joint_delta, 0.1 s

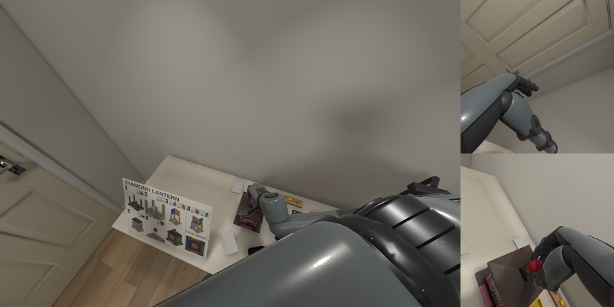R joints -11 67 -57 128 -19 -62 95, 337 -233 993, 0 -1 -100, 98 -22 0, 22, tips 15 25 123, 25 62 124, 6 64 124, -13 42 57. L joints -41 23 59 136 -89 43 -107, 368 432 1448, 84 -54 5, -53 -81 25, 96, tips 17 13 122, 29 -106 123, 6 -107 125, -18 -107 121. Torso joints 917. Base. Head -23 51. Camera 117 -31 1666, 58 -25 -78, -40 -92 0

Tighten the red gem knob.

R496368520472503300598485t503520495i499494498m500492497r500499500 L501501497500496498502500 B500500500
